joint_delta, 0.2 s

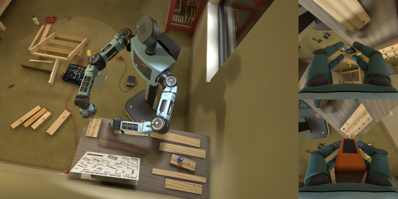R joints 77 0 -71 48 -113 95 -132, 576 -11 225, 0 -1 -100, 100 -5 0, 34, tips 19 -23 130, 19 27 131, -19 24 131, -19 -25 131. L joints 86 42 -116 93 -74 49 39, 458 124 99, -8 -37 -93, 100 -4 -7, 20, tips 19 18 131, 19 -18 131, -19 -18 131, -19 18 131. Torso joints 792. Base. Camera 577 520 1441, -31 -27 -91, -78 63 8

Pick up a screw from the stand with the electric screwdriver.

R499499500499500499500485t499538480i502444448m503446453r502555450 L500500500500500500500501t500500500i500500500m500500500r500500500 B500500500
